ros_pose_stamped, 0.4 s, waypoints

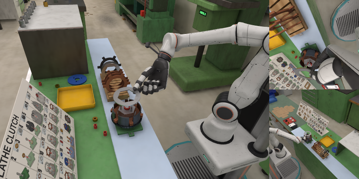R 476 -142 999, 86 49 -11, -15 4 -99, 0, tips 21 56 176, 23 74 178, 9 64 89, -15 61 80, -31 60 72. Base. Camera 710 506 1498, -27 -77 -59, -95 30 4
pose: {position: {x: 0.4758, y: -0.1419, z: 0.9992}, orientation: {x: -0.623, y: 0.407, z: -0.303, w: 0.595}}
gripper: {position: 0.0000}
thumb: {thumb_x: 0.0207, thumb_y: 0.0562, thumb_z: 0.1757}
index: {index_x: 0.0234, index_y: 0.0742, index_z: 0.1782}
middle: {middle_x: 0.0093, middle_y: 0.0645, middle_z: 0.0888}
ring: {ring_x: -0.0147, ring_y: 0.0607, ring_z: 0.0797}
little: {little_x: -0.0315, little_y: 0.0599, little_z: 0.0724}
base: {forward: 0.0000, left: 0.0000, turn_left: 0.000}

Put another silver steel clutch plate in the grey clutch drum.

pose: {position: {x: 0.4745, y: -0.1355, z: 0.9612}, orientation: {x: -0.614, y: 0.431, z: -0.296, w: 0.591}}
gripper: {position: 0.0002}
thumb: {thumb_x: 0.0276, thumb_y: 0.0892, thumb_z: 0.1607}
index: {index_x: 0.0304, index_y: 0.0397, index_z: 0.1613}
middle: {middle_x: 0.0093, middle_y: 0.0645, middle_z: 0.0886}
ring: {ring_x: -0.0150, ring_y: 0.0609, ring_z: 0.0797}
little: {little_x: -0.0309, little_y: 0.0598, little_z: 0.0723}
base: {forward: 0.0000, left: 0.0001, turn_left: 0.000}
